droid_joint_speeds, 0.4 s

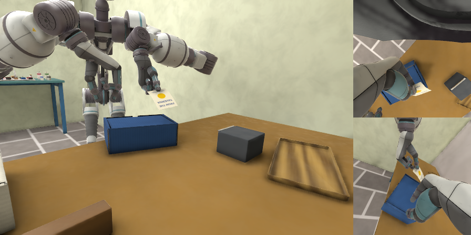R joints 78 31 -47 94 84 -84 -42, 712 -49 177, 0 0 -100, -1 100 0, 11, tips 21 36 153, 23 81 155, 9 54 93. L joints 84 45 -70 128 43 -97 -100, 659 147 191, 90 10 -41, 41 5 91, 0, tips 22 -50 152, 25 -66 154, 9 -56 78. Torso joints 466. Base. Camera 1409 -100 276, -89 40 -24, 40 92 4

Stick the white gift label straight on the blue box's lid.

[0.02, -0.02, -0.02, -0.02, -0.01, -0.01, -0.02, 0.91, 0.000, 0.000, 0.000, 0.000, 0.000, 0.000, 0.000, 0.000, 0.000, 0.00, -0.26, -0.11, -0.07, -0.10, -0.01, -0.03, 1.00, 0.000, 0.000, 0.000, 0.000, 0.000, 0.000, 0.000, 0.000, 0.000, 0.000, 0.000, 0.000, 0.000]
